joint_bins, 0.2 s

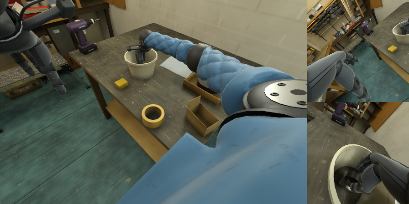R joints 70 42 -64 45 51 -52 35, 687 -505 77, 1 0 -100, 89 -45 1, 44, tips 16 17 123, 26 77 125, 6 77 124, -15 77 121. L joints 110 7 -83 99 71 -95 90, 465 -60 338, 0 -2 -100, -100 2 0, 96, tips 17 10 123, 29 -103 124, 6 -104 125, -18 -104 121. Torso joints 421. Camera 99 -55 552, 48 -45 -75, -69 -73 0

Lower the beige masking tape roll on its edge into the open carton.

129 146 135 157 139 122 113 178 128 124 128 128 132 129 128 133 129 128 133 128 118 121 126 128 117 140 134 207 128 123 128 128 134 128 128 133 128 128 134 128 128
